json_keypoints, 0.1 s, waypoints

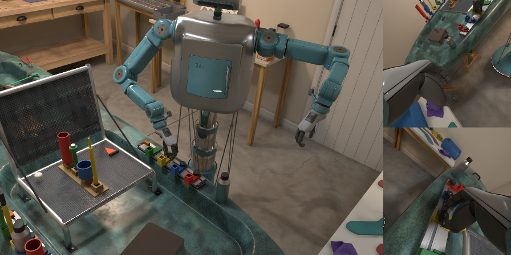R 361 -110 29, 0 0 -100, 62 78 1, 17, tips 7 30 123, 24 62 125, 10 63 125. L 364 459 248, -24 20 -95, -73 61 31, 40, tips 15 -19 124, 24 -74 125, 6 -74 126. Base. Camera 1637 217 1066, -82 -15 -55, -22 97 6
{"right": {"points": [360.6, -110.8, 149.3, 349.6, -124.8, 29.2, 372.7, -96.0, 29.4], "thumb": [7.3, 30.5, 123.1], "index": [24.4, 61.7, 124.9], "middle": [9.5, 63.1, 125.0]}, "left": {"points": [392.8, 434.6, 361.5, 342.3, 476.8, 256.8, 385.9, 440.4, 238.2], "thumb": [15.4, -19.2, 124.4], "index": [23.5, -74.2, 125.4], "middle": [6.0, -73.8, 125.6]}, "base": [0.0, 0.0, 0.000]}

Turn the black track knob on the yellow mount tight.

{"right": {"points": [359.9, -110.4, 150.1, 353.7, -119.0, 30.1, 367.1, -101.1, 30.2], "thumb": [10.2, 34.9, 122.1], "index": [24.7, 59.3, 124.4], "middle": [8.6, 60.5, 124.0]}, "left": {"points": [392.0, 434.7, 361.7, 341.9, 476.9, 256.8, 385.3, 440.2, 238.3], "thumb": [16.5, -18.8, 124.6], "index": [23.6, -74.2, 125.4], "middle": [6.0, -73.2, 125.1]}, "base": [0.0, 0.1, 0.000]}
